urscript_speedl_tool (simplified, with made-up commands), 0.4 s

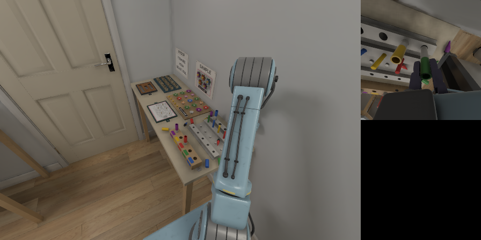R 315 592 573, 0 100 0, 84 0 -55, 17. Camera 664, 0 66 75, 100 0 0

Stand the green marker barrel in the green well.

speedl(in_tool([-0.066, -0.051, -0.131, 0.00, 0.01, -0.16]), a=5)
rq_move(214)
